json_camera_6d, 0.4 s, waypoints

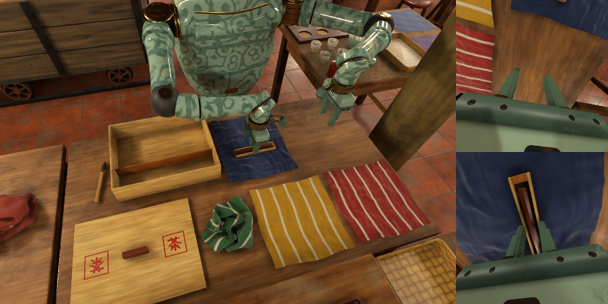R 98 -21 1001, -3 61 79, 28 77 -58, 26. L 341 -123 918, -3 60 80, -28 -77 57, 46. Base. Camera 813, 3 -60 -80
{"right": {"position": [0.098, -0.021, 1.001], "rotation": [0.961, -0.202, 0.188, 0.275, 0.767, -0.580], "gripper": 0.026}, "left": {"position": [0.341, -0.123, 0.918], "rotation": [-0.960, 0.204, -0.193, -0.279, -0.772, 0.572], "gripper": 0.046}, "base": [0.000, 0.000, 0.000]}

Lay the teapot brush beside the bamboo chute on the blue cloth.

{"right": {"position": [0.094, -0.040, 0.973], "rotation": [0.962, -0.199, 0.186, 0.271, 0.768, -0.581], "gripper": 0.026}, "left": {"position": [0.341, -0.123, 0.918], "rotation": [-0.960, 0.204, -0.193, -0.279, -0.771, 0.572], "gripper": 0.046}, "base": [0.000, 0.000, 0.000]}
